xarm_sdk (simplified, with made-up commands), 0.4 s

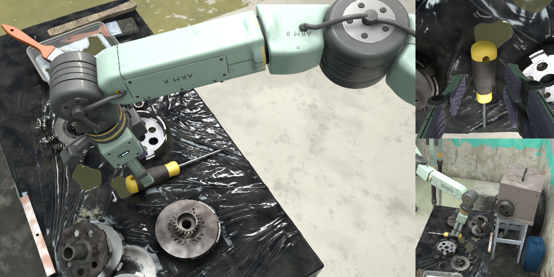R 693 430 564, -1 -26 -97, 100 -5 0, 45. Camera 290 554 1226, 49 -32 -81, -50 -86 4
arm.set_servo_cartesian([693.2, 430.0, 564.3, -179.8, 15.0, 87.3])
arm.set_gripper_position(317)

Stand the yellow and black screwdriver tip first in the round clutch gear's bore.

arm.set_servo_cartesian([691.9, 422.5, 528.9, -179.9, 15.0, 87.8])
